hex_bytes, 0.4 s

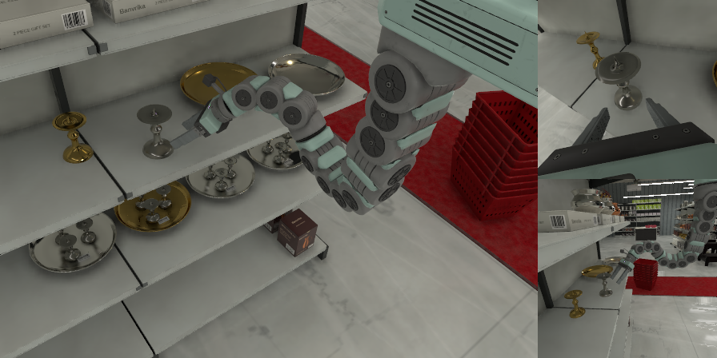R -172 806 1013, -71 69 16, 23 1 97, 77. Base. Camera 882, 5 69 73, 100 -8 0

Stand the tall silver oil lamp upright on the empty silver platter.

84C8048948008008004CD800800800
